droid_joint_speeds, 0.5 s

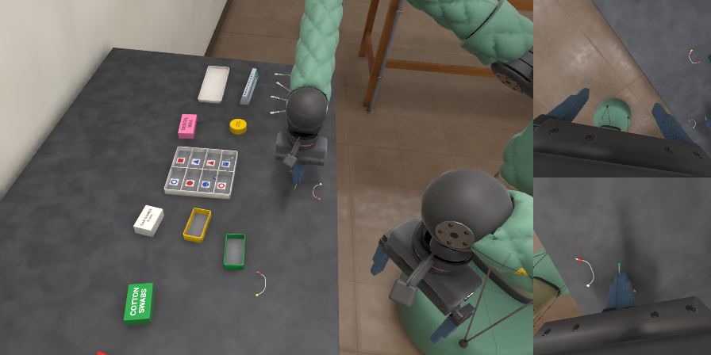R joints -47 126 36 116 105 -65 -2, 682 -356 12, 0 0 -100, 76 -65 0, 0. L joints 104 30 -89 95 102 -97 66, 789 44 186, 0 0 -100, 0 -100 0, 110. Torso joints 520. Camera 1123 148 721, -39 -56 -73, -84 53 4

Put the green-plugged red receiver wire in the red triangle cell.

[0.10, -0.02, 0.03, -0.03, 0.09, -0.11, -0.06, 1.00, 0.00, 0.00, 0.00, 0.00, 0.00, 0.00, 0.00, 0.00, 0.000]
